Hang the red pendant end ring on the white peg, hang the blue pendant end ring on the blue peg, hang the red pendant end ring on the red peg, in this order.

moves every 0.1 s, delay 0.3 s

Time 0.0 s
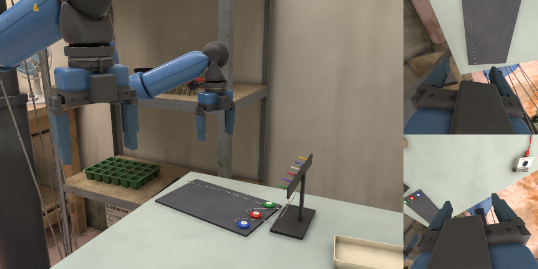C517 R460548381500600500421500439094e392508419 L509578504500600500421500439094e434543516

hold
L504500497499499499500
L510500493497497497496
L519501486495495494500
L529502480493492491483
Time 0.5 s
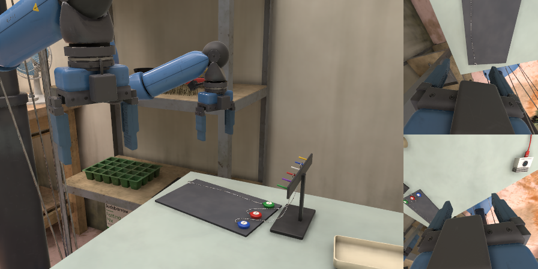C517 R460548382500600500421500439094e392508419 L510578504500600500421500439094e434543516

L536502476491491489500
L537501475490490489480
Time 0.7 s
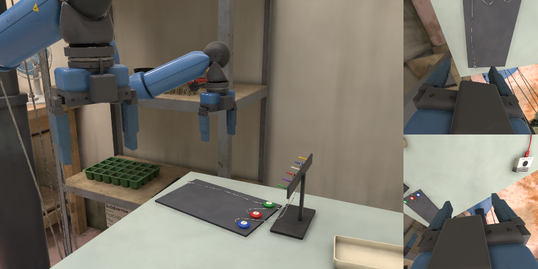C517 R460548382500600500421500439094e392508419 L513578502503600497423501437090e435543516

L538501475490490488500
L538501475490490488480
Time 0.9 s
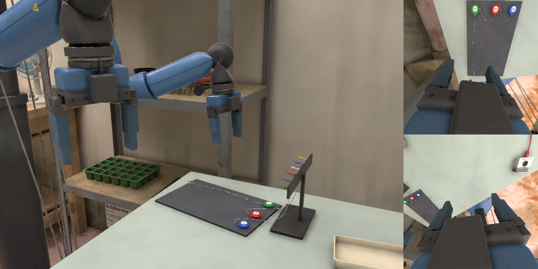C517 R460548381500600500421500439094e392508419 L520579497511599492427502432073e437542515

L538500475490490488500
L538500475490489488488
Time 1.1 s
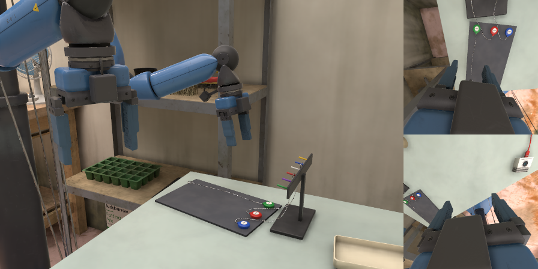C517 R460548381500600500421500439094e392508419 L528579491520597486433503426056e440541514

L537500475490490488500
L536500476491490488500
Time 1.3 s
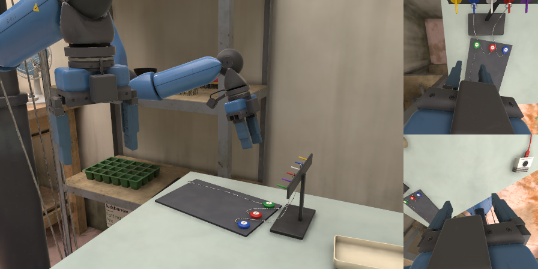C517 R460548381500600500421500439094e392508419 L537580486529594481439503421039e442540514

L530500481493492491500
L520500487496496495500
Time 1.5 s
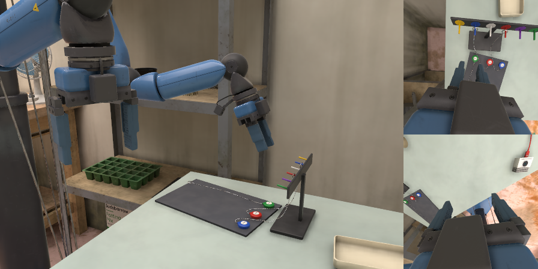C517 R460548381500600500421500439094e392508419 L545580480539589477445502416030e444540512

L511500493
L504500497
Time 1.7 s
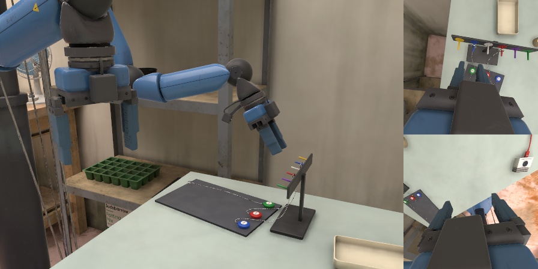C517 R460548381500600500421500439094e392508419 L553580475548584474452501412030e447538511

hold
L500499500
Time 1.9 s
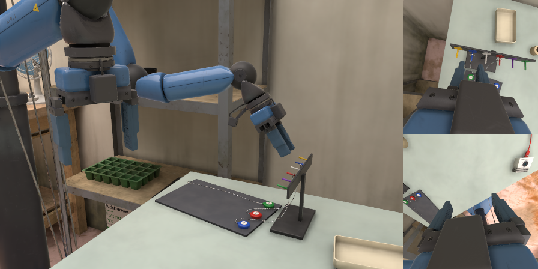C517 R460548381500600500421500439094e392508419 L556580473550582474454500411030e449537510

hold
hold
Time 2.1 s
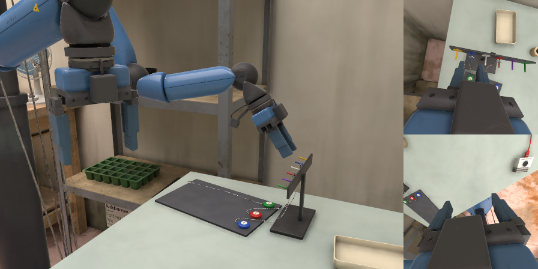C517 R460548381500600500421500439094e392508419 L557580472550582474454500411030e450537509

L503503499
L505508498
L507512496
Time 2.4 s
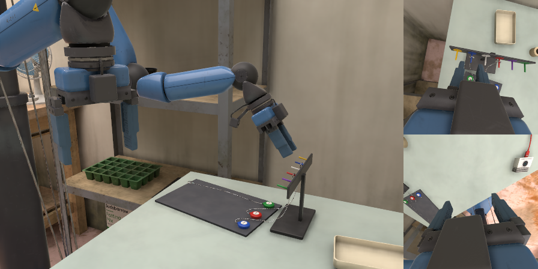C517 R460548381500600500421500439094e392508419 L557580472551582474453500411030e450537509

L509515495
L509513495
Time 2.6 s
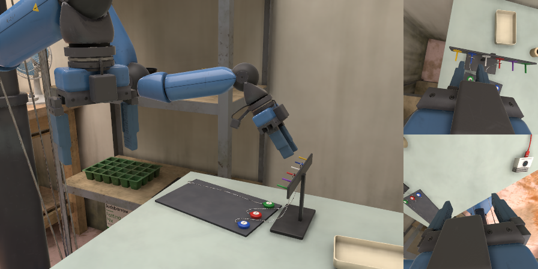C517 R460548381500600500421500439094e392508419 L558581472551582474454500411030e451537509

L507511496
L505508497
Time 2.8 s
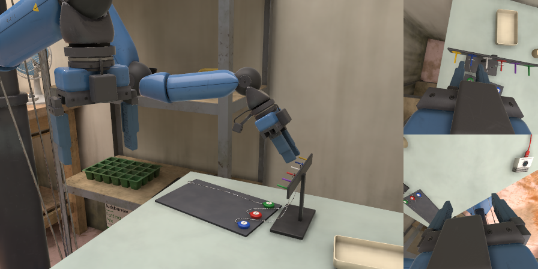C517 R460548381500600500421500439094e392508419 L560584471550582474454500411030e452536508

L503506498
L501503499
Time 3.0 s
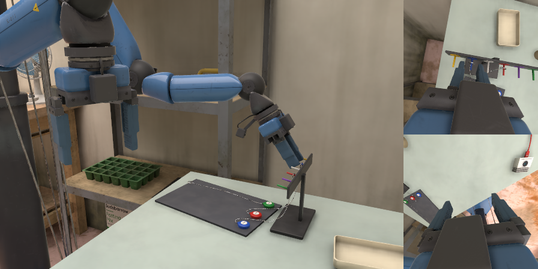C517 R460548381500600500421500439094e392508419 L562587470550582474454500411030e455534508

hold
L500499500
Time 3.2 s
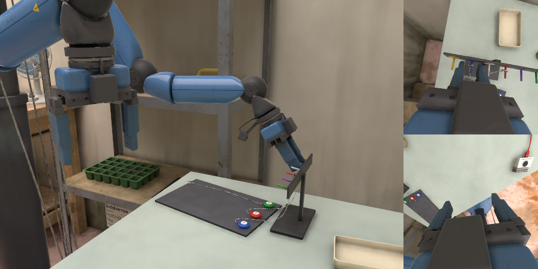C517 R460548381500600500421500439094e392508419 L563589469550582474454500411030e456533507

L500499500500500500470
hold
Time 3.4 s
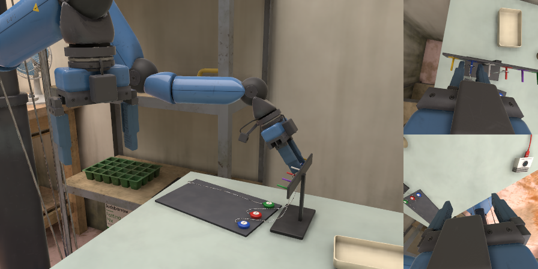C517 R460548381500600500421500439094e392508419 L563590469551582474453500411030e457533507

hold
hold
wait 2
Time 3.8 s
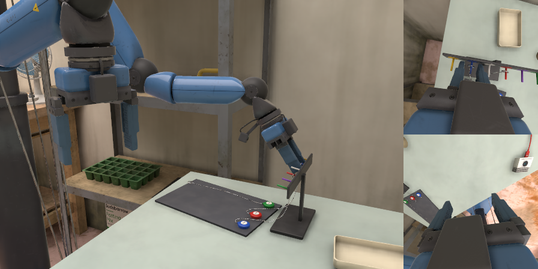C517 R460548381500600500421500439094e392508419 L563590469551582474453500411030e457533507

hold
hold
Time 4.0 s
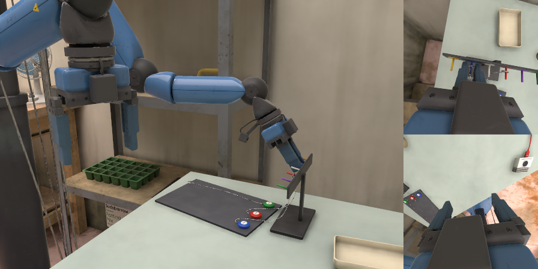C517 R460548381500600500421500439094e392508419 L563590469551582474453500411015e457533507

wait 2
L499499501
L497497502
L494497503
L491497505
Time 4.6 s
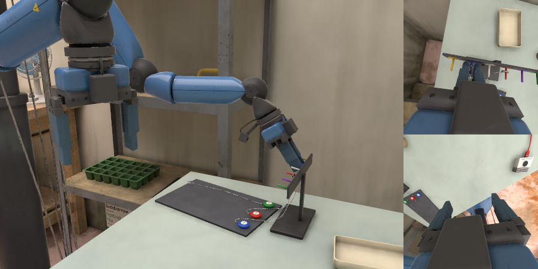C517 R460548381500600500421500439094e392508419 L563590469551582474453500411015e457533507

L489497506
L488497506
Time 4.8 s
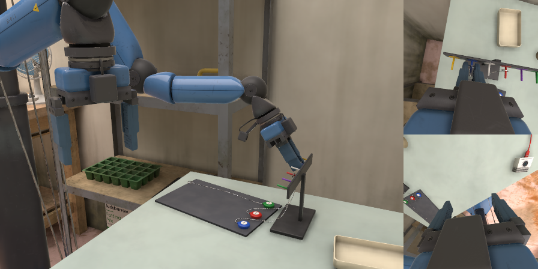C517 R460548381500600500421500439094e392508419 L562589470551582474453500411015e456534507

L488498505
L489498501
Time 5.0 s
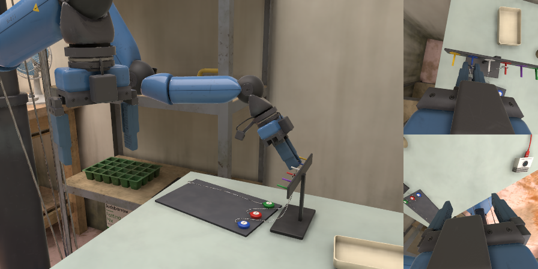C517 R460548381500600500421500439094e392508419 L560588471551582474454500411015e454535508

L489499491
L489500482
